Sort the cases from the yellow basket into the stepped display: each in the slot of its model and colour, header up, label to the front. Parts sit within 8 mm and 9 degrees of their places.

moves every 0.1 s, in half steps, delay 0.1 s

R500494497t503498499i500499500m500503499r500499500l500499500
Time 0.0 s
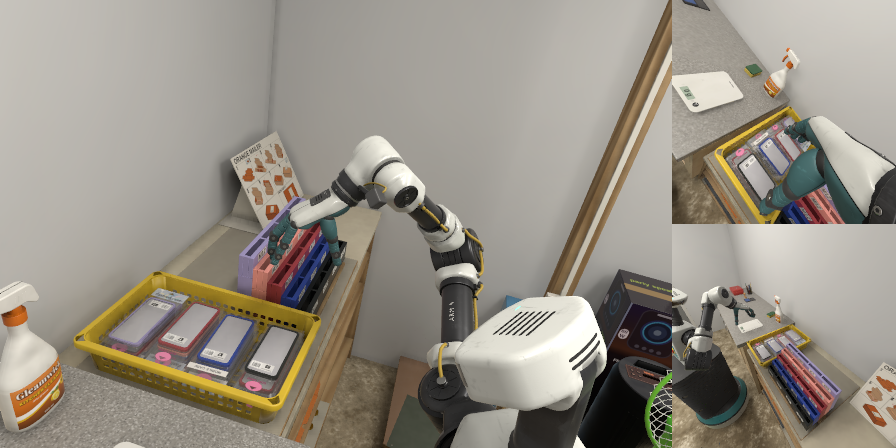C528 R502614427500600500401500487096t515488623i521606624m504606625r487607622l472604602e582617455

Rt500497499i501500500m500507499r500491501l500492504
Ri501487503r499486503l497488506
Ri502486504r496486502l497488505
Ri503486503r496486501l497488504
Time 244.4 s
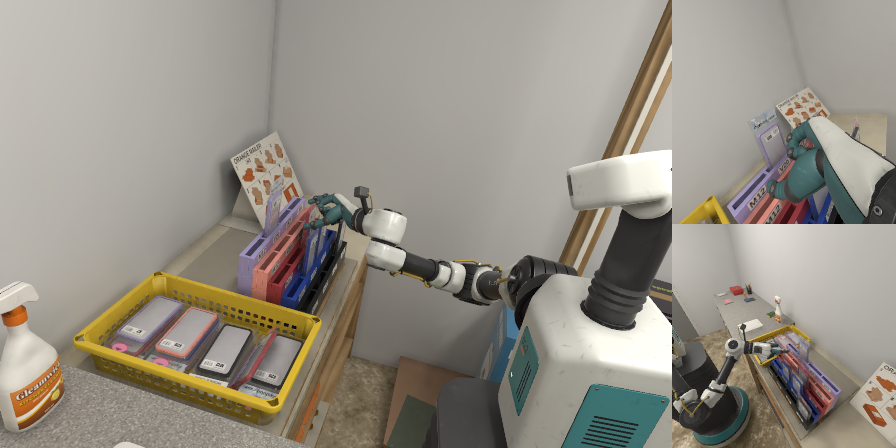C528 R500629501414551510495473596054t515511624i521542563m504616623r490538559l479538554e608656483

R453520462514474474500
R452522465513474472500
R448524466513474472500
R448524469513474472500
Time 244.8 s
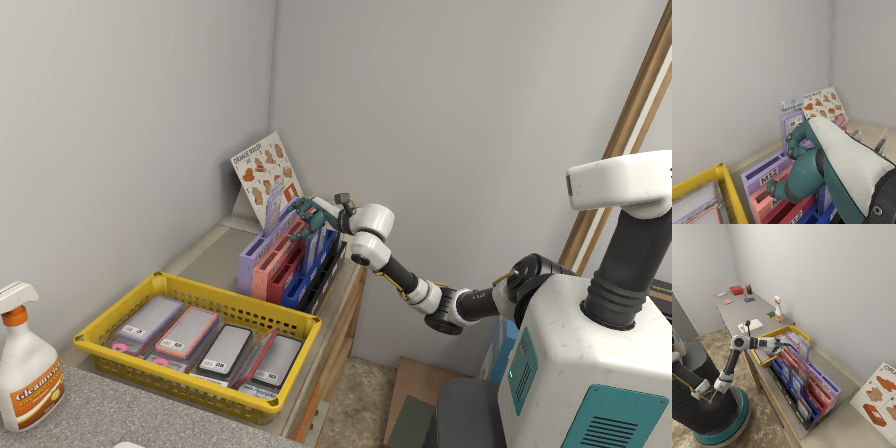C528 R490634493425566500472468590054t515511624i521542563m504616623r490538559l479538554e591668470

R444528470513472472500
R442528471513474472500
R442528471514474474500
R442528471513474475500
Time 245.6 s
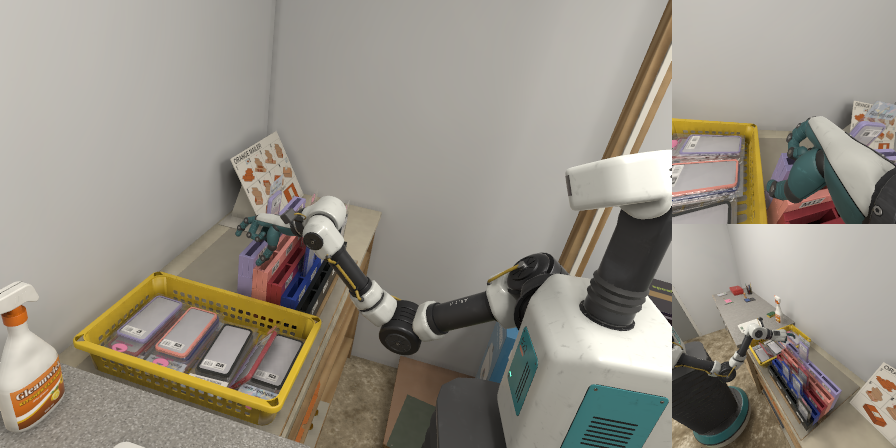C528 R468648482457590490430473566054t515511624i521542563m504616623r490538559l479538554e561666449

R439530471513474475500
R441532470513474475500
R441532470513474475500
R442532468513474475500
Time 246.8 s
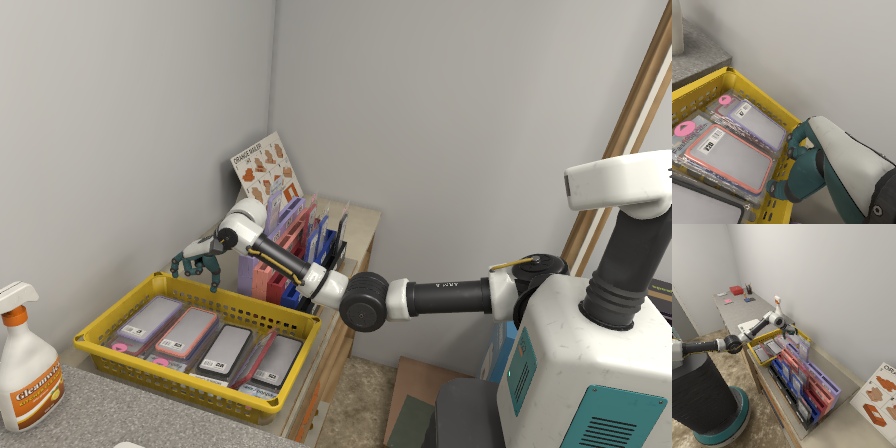C528 R441665469500600499403500525054t515511624i521542563m504616623r490538559l479538554e535640435

R501496499
hold
R502496490503500500500
R500500473
R497504452504498499500
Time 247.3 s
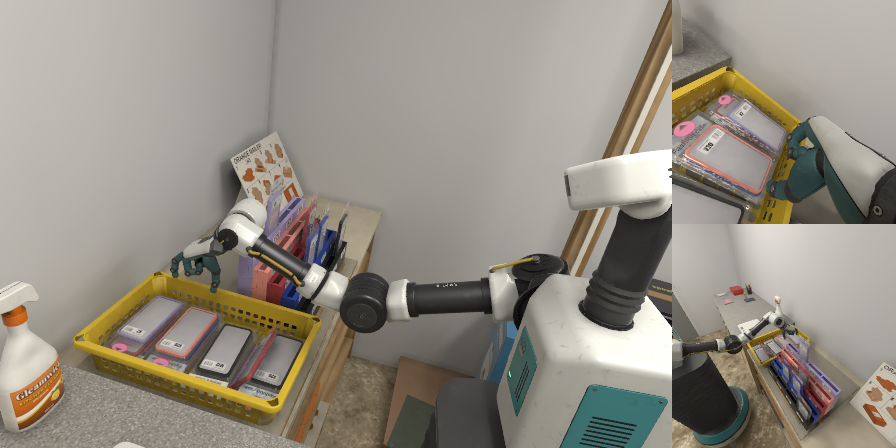C528 R441665468500600500403499525054t515511624i521542563m504616623r490538559l479538554e536640434

R494508433506496497500
R492512419507496496500
R490518407507496496500
R488522403510494496500
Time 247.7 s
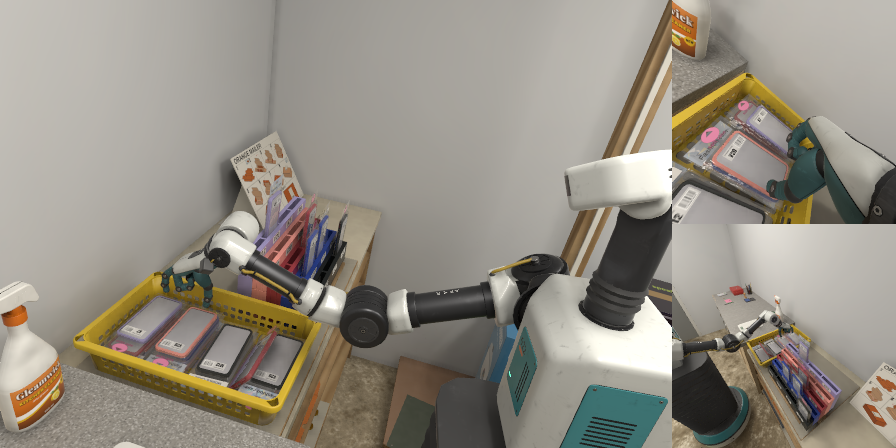C528 R440668455501600504403500523054t515511624i521542563m504616623r490538559l479538554e535642426

R490528402511492498500
R491536406513492496500
R493546417514492495500
R495548440512492495500
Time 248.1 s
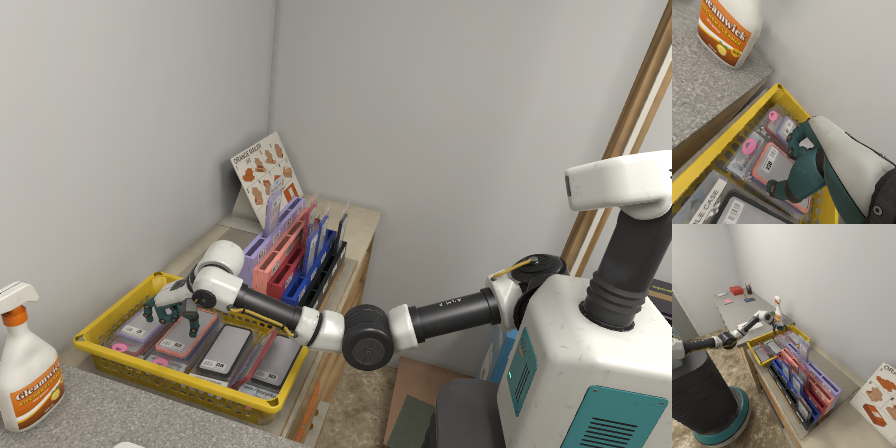C528 R437675436504599512402501518054t515511624i521542563m504616623r490538559l479538554e535644413

R496548463509496498500
R499542484504498499500
R502538493
R503528497
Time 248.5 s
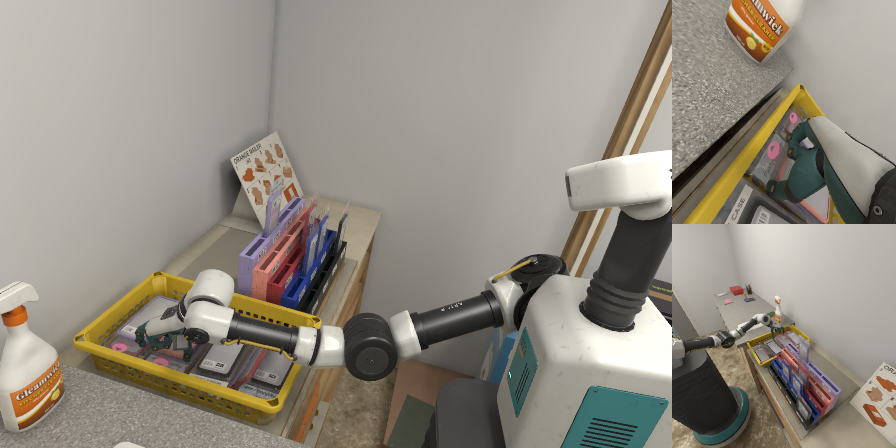C528 R436685430505598518401503515054t515511624i521542563m504616623r490538559l479538554e536645408

R503522497
R501514499
R501510499
R501506499
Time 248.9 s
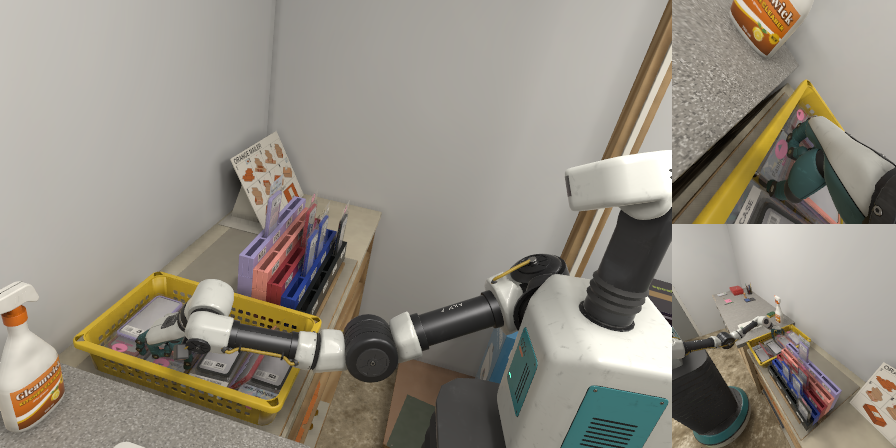C528 R436690430505598518401503515054t515511624i521542563m504616623r490538559l479538554e536646408

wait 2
R503496497
hold
Rt500505500m500492502
Rm500490503
Rm500490502
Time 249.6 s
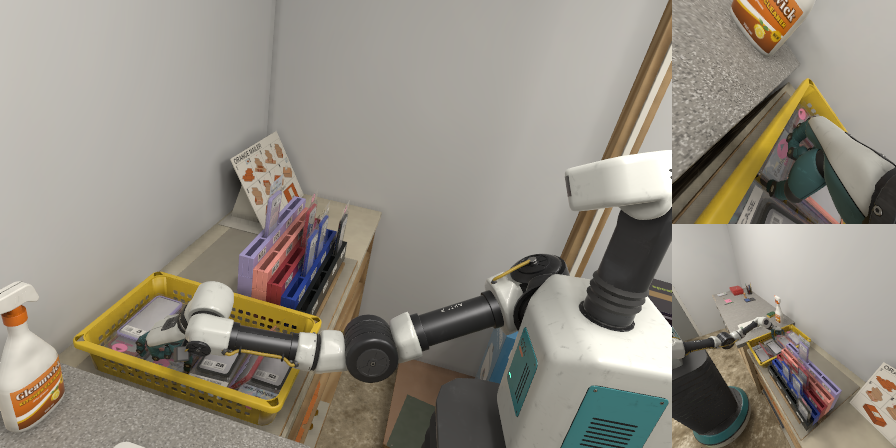C528 R436691430505598517401503515052t515511625i521542563m504615624r490538559l479538554e537646408

Rt500506500m500490502
Rt500509499m500490502
Rt501512499m501490502
Rt501515498m501490502
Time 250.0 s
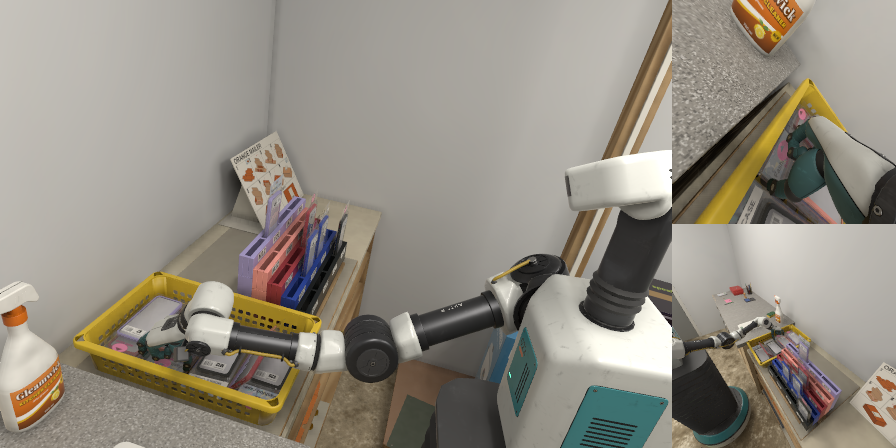C528 R436691430505598517401503515048t515512625i521542563m503609625r490538559l479538554e537646408

Rt501513498
Rt500510498
hold
hold
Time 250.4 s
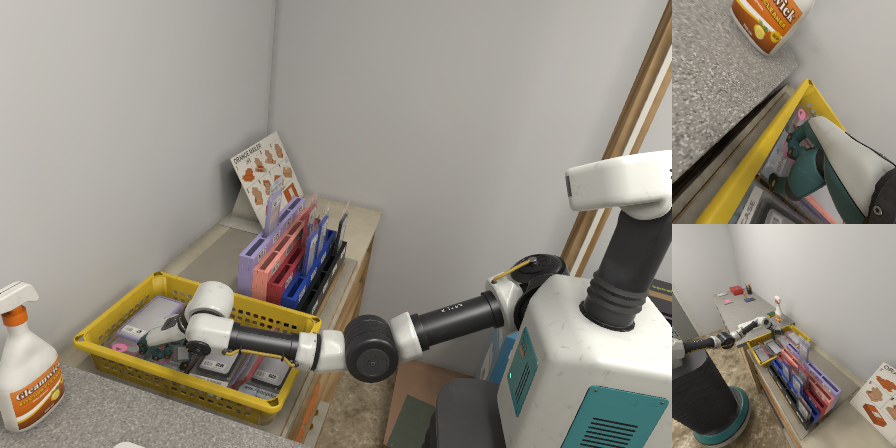C528 R436690430505598518401502515040t516520624i521542563m504607626r490538559l479538554e537646408

hold
hold
R504498499
hold
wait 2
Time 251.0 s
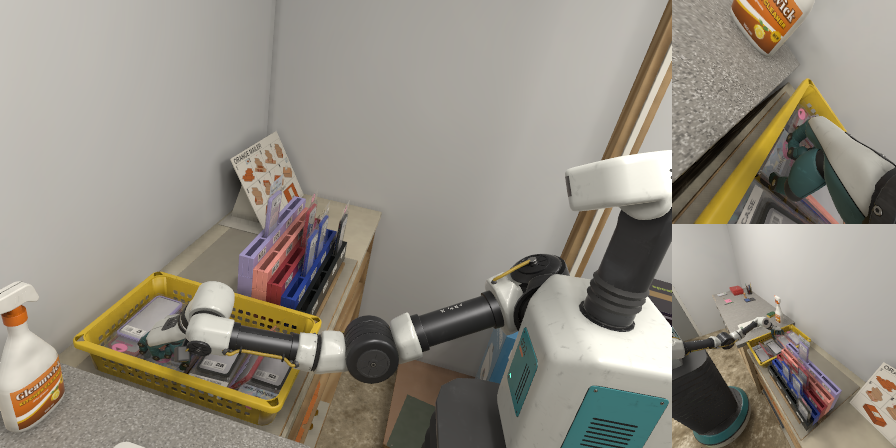C528 R437690430505598518401502515039t516521623i521542563m504607626r490538559l479538554e537646408

R503488497
R504480496499500501500
hold
R504490496
hold
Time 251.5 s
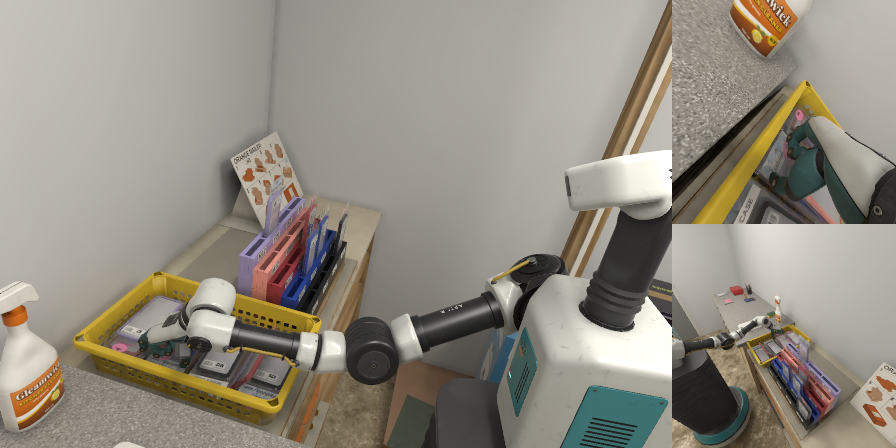C528 R437688430504598517401502515039t516521623i521542563m504607626r490538559l479538554e537647408

hold
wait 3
R500494497
hold
hold
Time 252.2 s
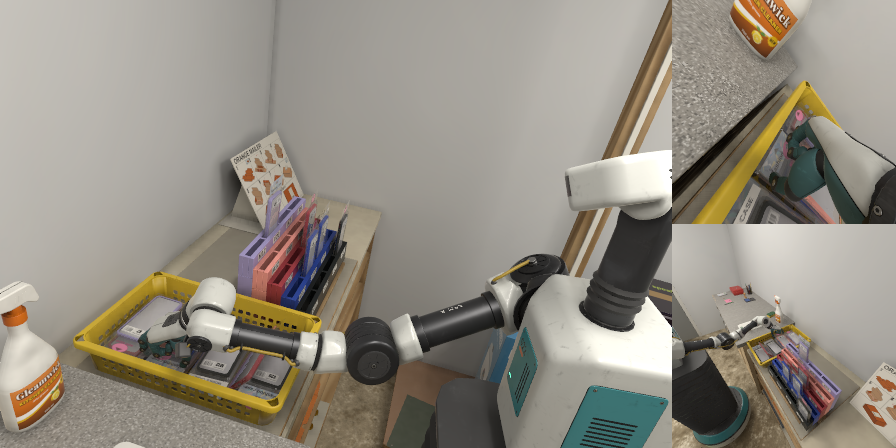C528 R437688430505598517401502515039t516521623i521542563m504607626r490538559l479538554e537647408

hold
R503494500499500501500
R503490500496500501500
R501486501491500502500
R500482503488498505500
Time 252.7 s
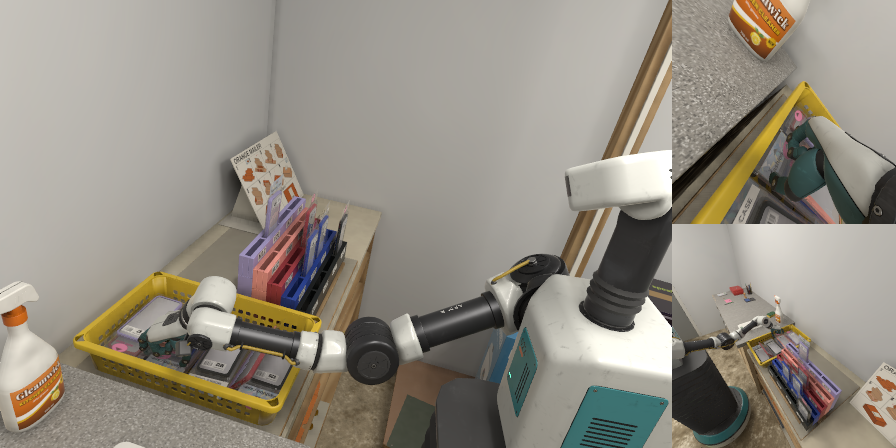C528 R437687430504599515401502515039t516521623i521542563m504607626r490538559l479538554e537647408

R501480504486498505500
R503478506484498506500
R503472506480500507500
R503472506478500509500
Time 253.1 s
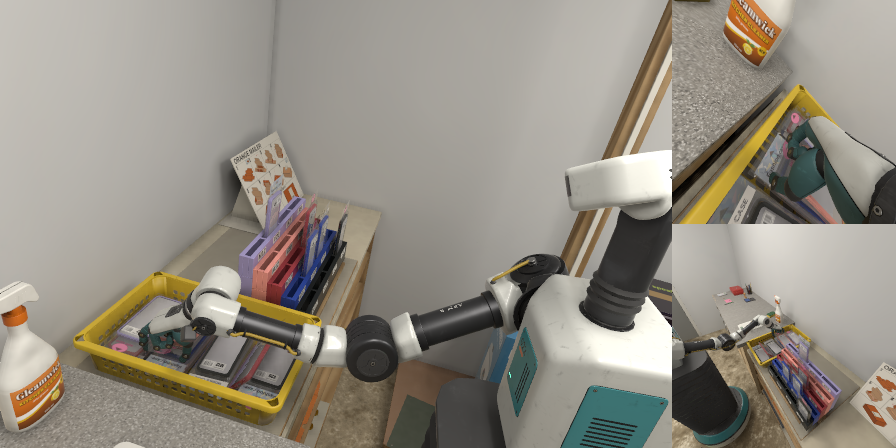C528 R436684430501600506401500514039t516521623i521542563m504607626r490538559l479538554e537648411

R502468509478498509500
R504466510478498509500
R508462515475500509500
R508460515471500510500
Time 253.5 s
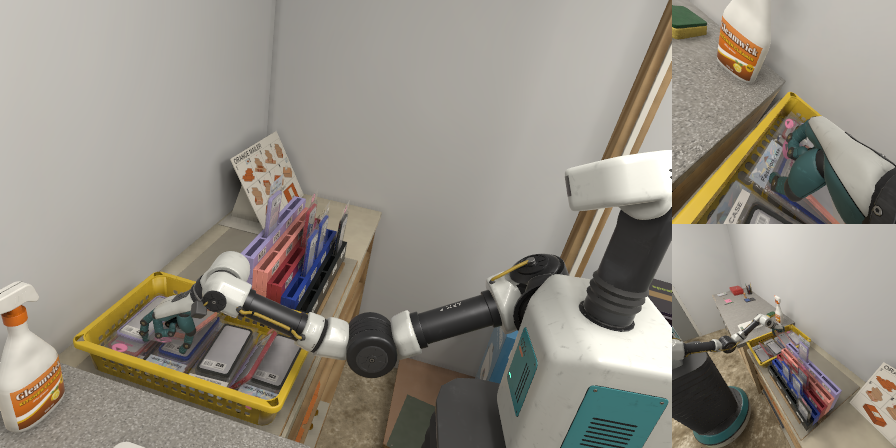C528 R436679432494599491401496514039t516521623i521542563m504607626r490538559l479538554e538650415

R509458519470500511500
R509452525468500512500
R511448528465500512500
R511444530462500512500
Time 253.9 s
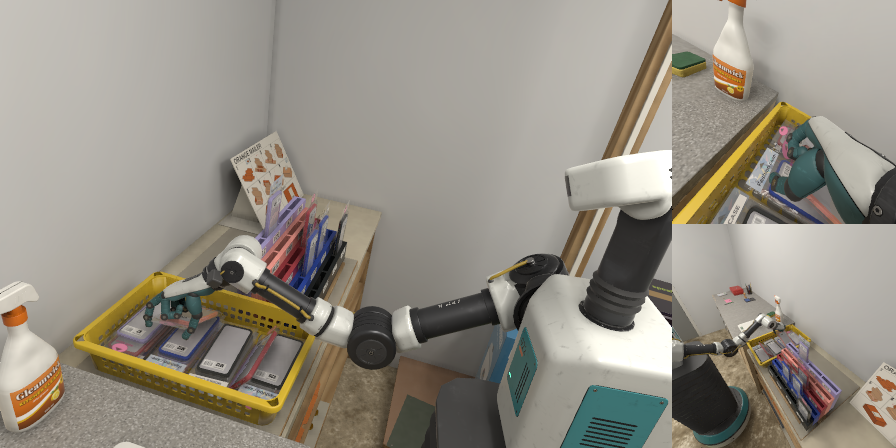C528 R437671435487595470402491515039t516521623i521542563m504607626r490538559l479538554e540652424

R511444533463500509500
R511446533465500509500
R511446533468500510500
R511454530471500507500
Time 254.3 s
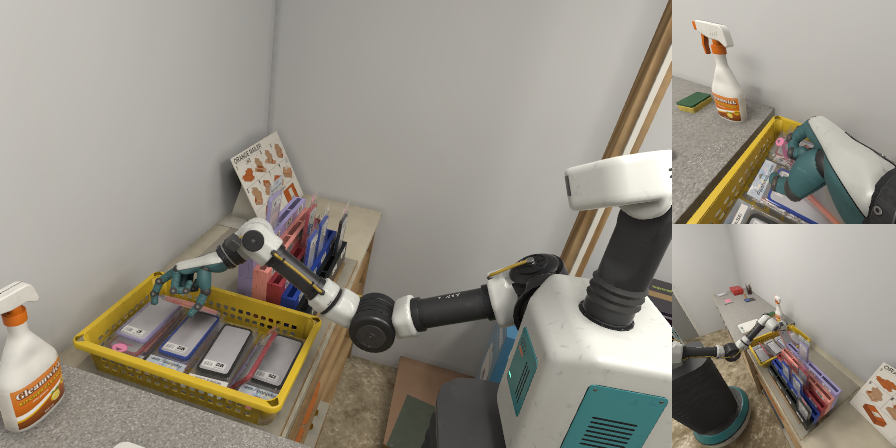C528 R439660441480583448402488518039t516521623i521542563m504607626r490538559l479538554e542652436

R509460525476500506500
R507466520480500505500
R506468519483500505500
R506468519484500506500
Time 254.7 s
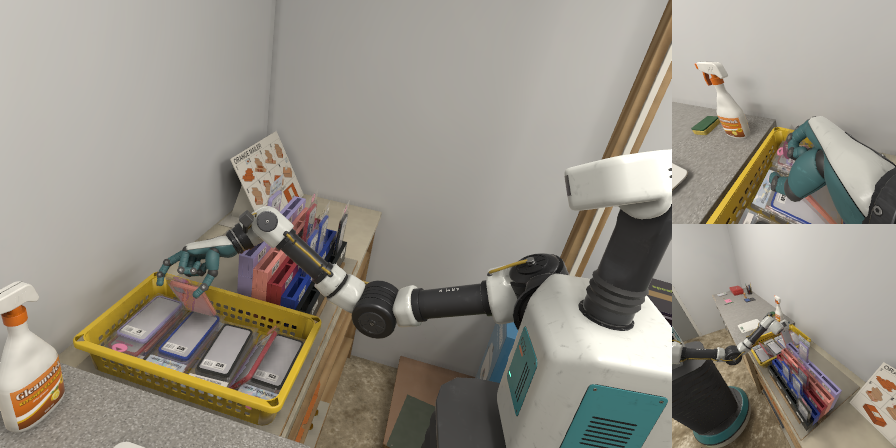C528 R440652447477571434403487520039t516521623i521542563m504607626r490538559l479538554e544650444

R507464520484500506500
R510454523483500505500
R514438525483502505500
R517424528484506506500
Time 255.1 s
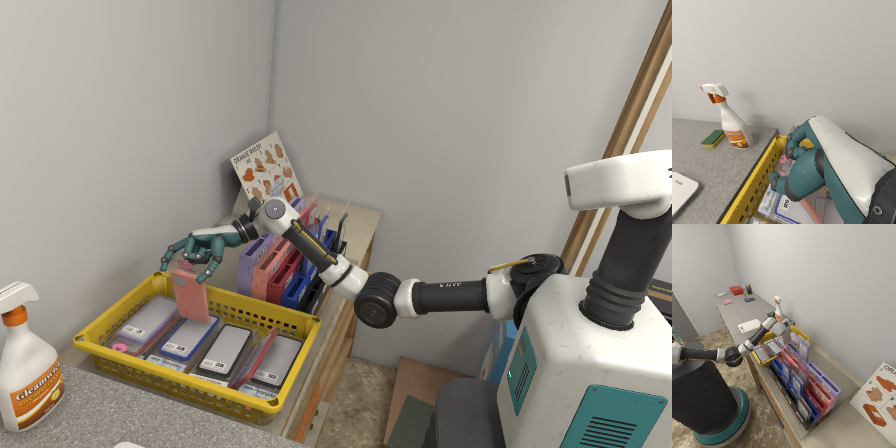C528 R441644451474562426403486522039t516521623i521542563m504607626r490538559l479538554e546648450

R524410532487510509500
R529400533488514511500
R535396533491518511500
R539394532494520511500
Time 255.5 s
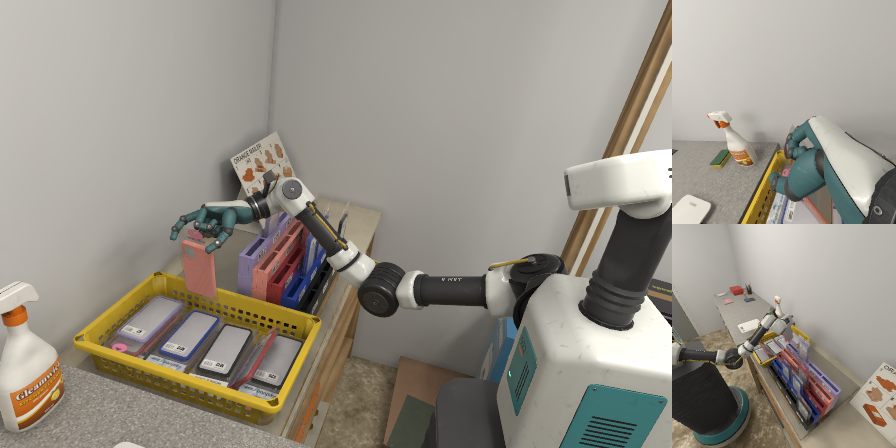C528 R445627458466553422406483530039t516521623i521542563m504607626r490538559l479538554e549646457

R546396531498524513500
R551394530501528513500
R552398528501530513500
R552398528501530513500
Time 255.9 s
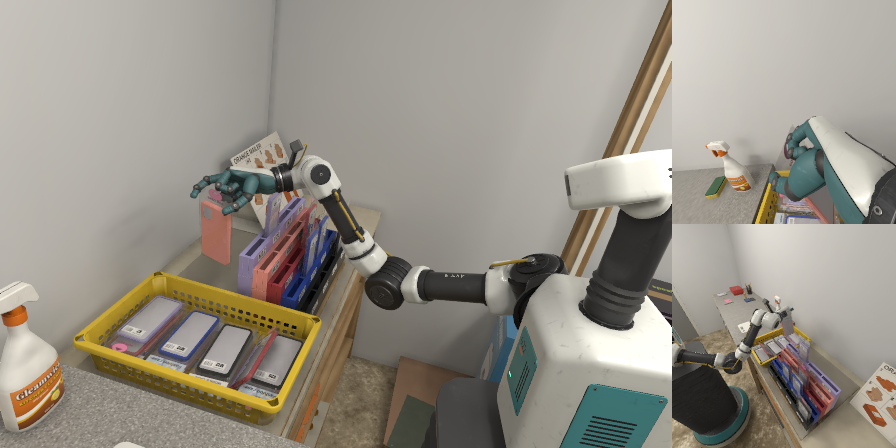C528 R453607465449548428414477545039t516521623i521542563m504607626r490538559l479538554e553645463

R555402529502532511500
R559402527502534511500
R562408528502536511500
R561414529501536513500
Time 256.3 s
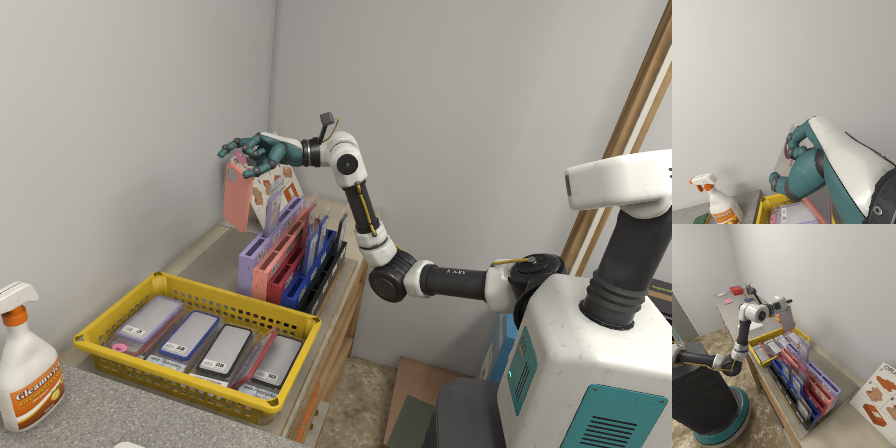C528 R464587472431544443429469563039t516521623i521542563m504607626r490538559l479538554e555642467

R559424530501536513500
R556436533502538511500
R552452534501538510500
R547470538498538507500
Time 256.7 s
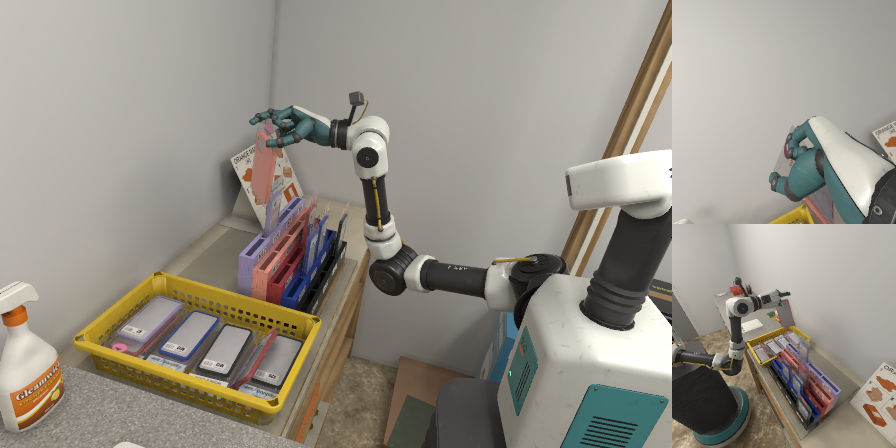C528 R475572480415537463450464579039t516521623i521542563m504607626r490538559l479538554e554639469

R539494540495538507500
R532514544493540507500
R520536546493538507500
R511552552493538507500
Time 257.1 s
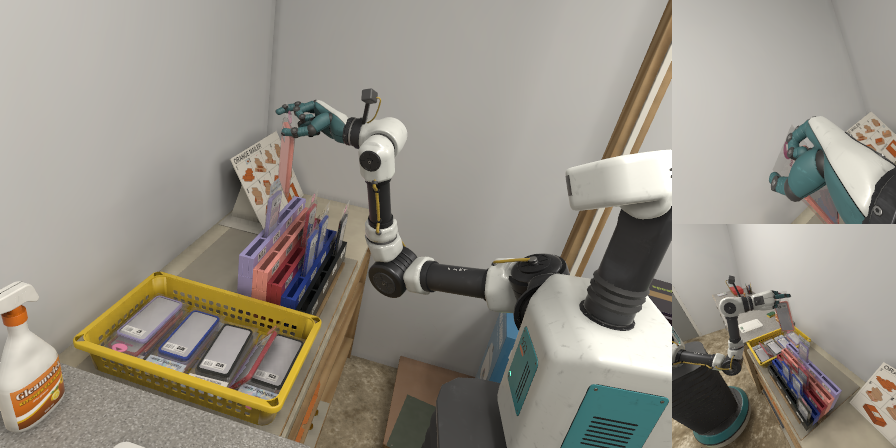C528 R483569490406532487476464590039t516521623i521542563m504607626r490538559l479538554e555641468

R503570554490538507500
R497580556488538508500
R491586556487536509500
R488586556488534508500
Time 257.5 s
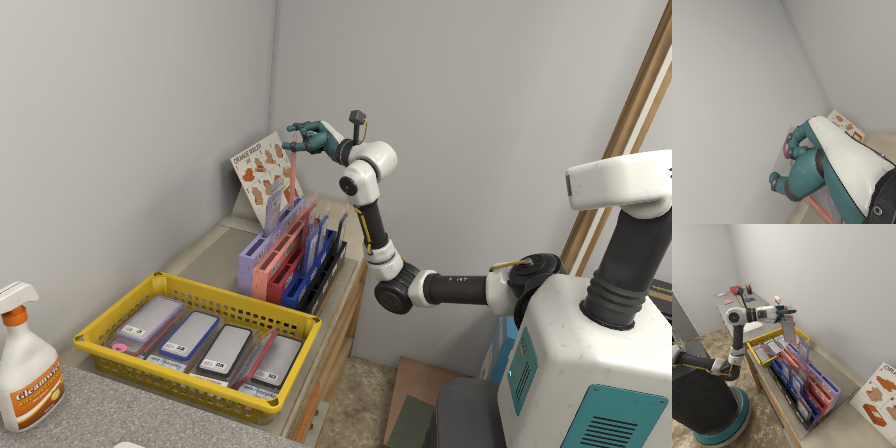C528 R484582502404527510502471596039t516521623i521542563m504607626r490538559l479538554e560651465

R489580550488530508500
R491566541490524507500
R493548528494518505500
R496528517497512503500
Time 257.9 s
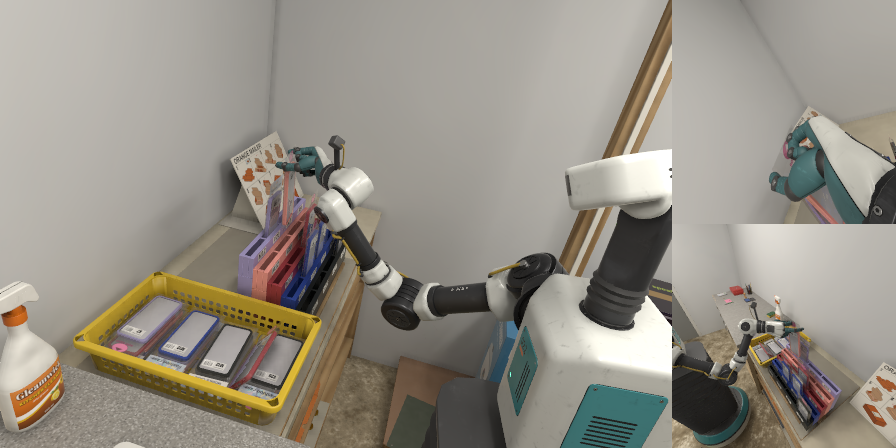C528 R482599514407523528523479595039t516521623i521542563m504607626r490538559l479538554e564659462

R498512507
hold
R501498499
hold
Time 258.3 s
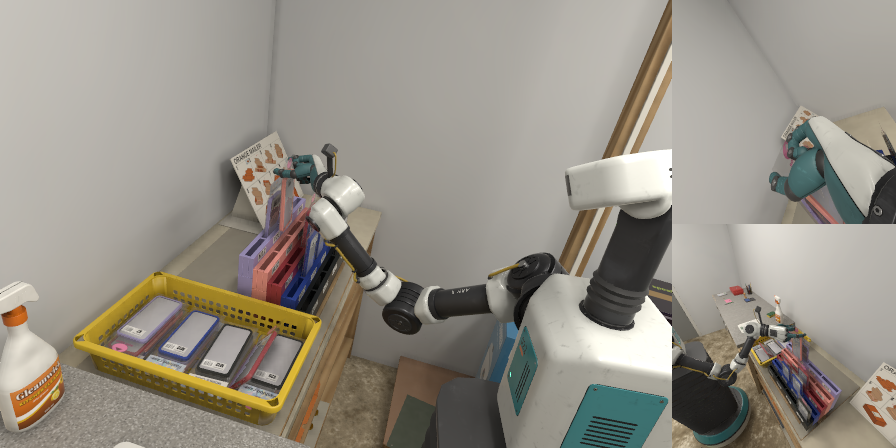C528 R481603517408523533529481594039t516521623i521542563m504607626r490538559l479538554e565661461

hold
hold
R502498496
R502502496500500503500
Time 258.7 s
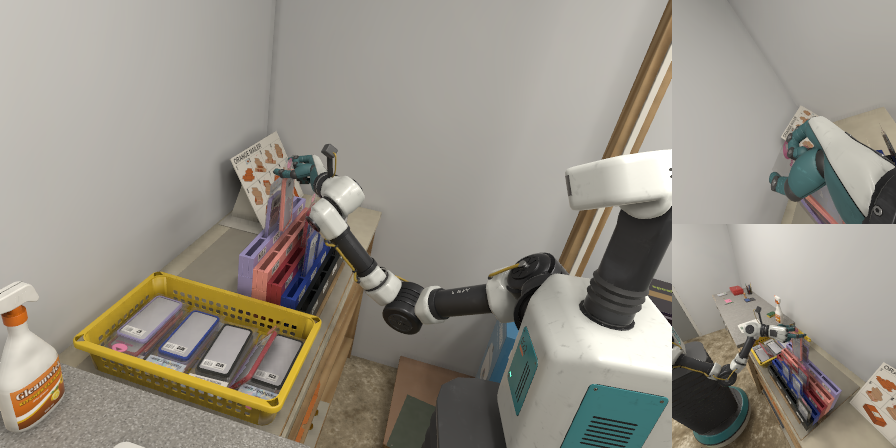C528 R481604517408523532529481594039t516521623i521542563m504607626r490538559l479538554e565661461

R500506497501500504500
R501508499501500504500
R501510499501500504500
R502508496
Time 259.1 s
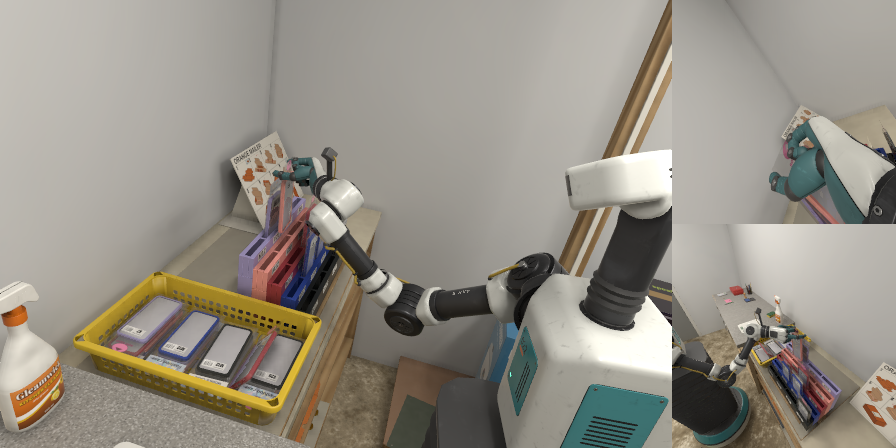C528 R481605517408521533529481594039t516521623i521542563m504607626r490538559l479538554e567662461

R502508496
R502508496
R502508496
R503508497
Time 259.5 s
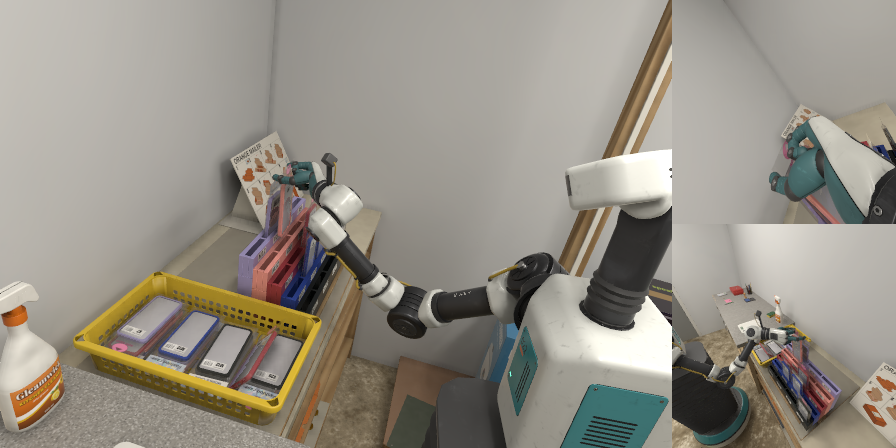C528 R481608517407519533529482594039t516521623i521542563m504607626r490538559l479538554e568663461

R503508497
R503508497
R500508497
R500508497
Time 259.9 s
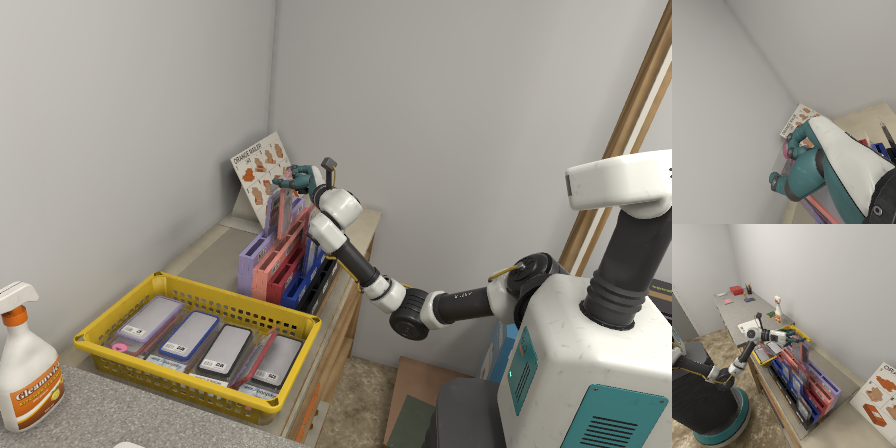C528 R481610517407519532529482594039t516521623i521542563m504607626r490538559l479538554e570665461

R502508496
R503508497
R502506496
R502504493
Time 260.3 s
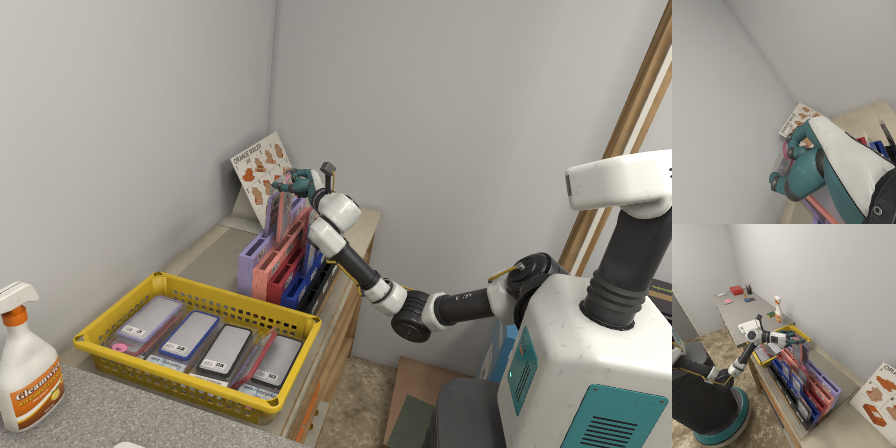C528 R481613517407519533529481594039t516521623i521542563m504607626r490538559l479538554e571666461

R500504492499500501500
R502504496497500503500
R503504503496500501500
R504502507496500501500
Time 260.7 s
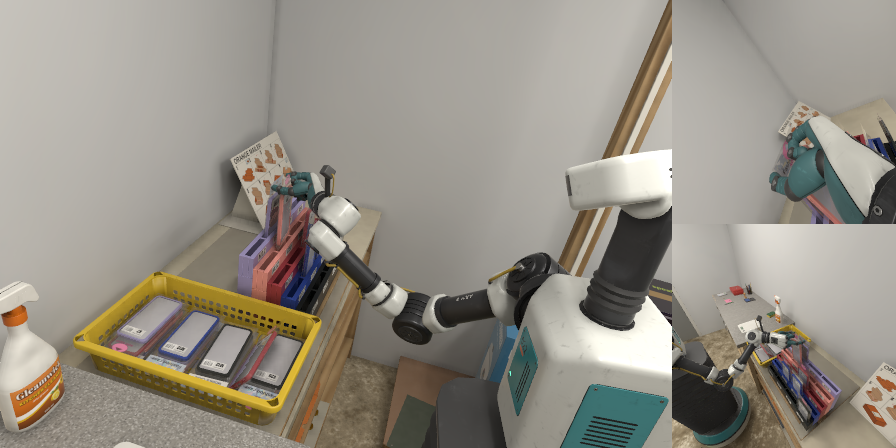C528 R480615516407519532529483594039t515521623i521542563m504607626r490538559l479538554e572667460

R504502507494500503500
R504502507494500503500
R504502507493500501500
R504502507
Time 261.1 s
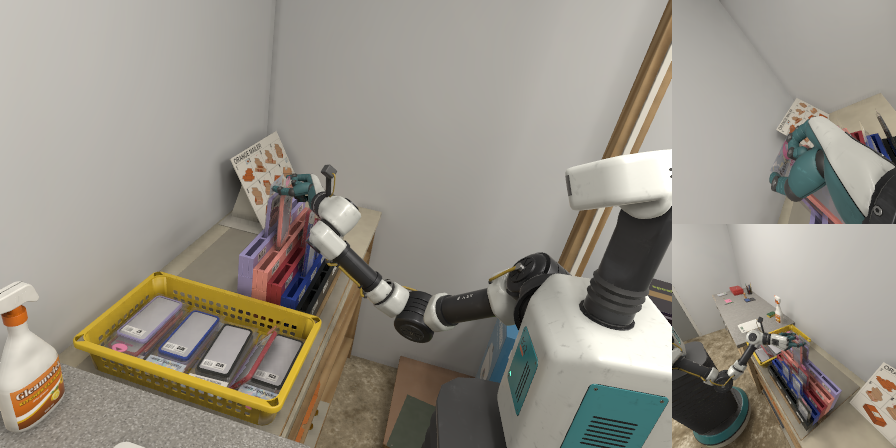C528 R481616518407519532529486595039t515521623i521542563m504607626r490538559l479538554e573666462

R505502506496500501500
R504506504
R503506503497500500500
R503508503497500500500
